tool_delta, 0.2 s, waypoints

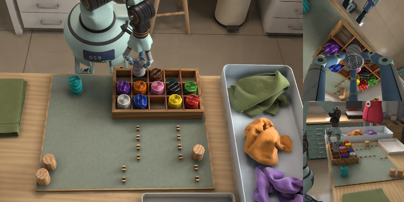R 9 1216 1077, -1 100 -1, 96 1 29, 47, tips 0 -31 146, 27 15 146, -28 16 146. Base. Camera 2206, 4 81 59, 100 -5 0

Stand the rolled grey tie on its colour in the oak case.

R502507518499500500486t500513496i484491493m515491494 B500500500
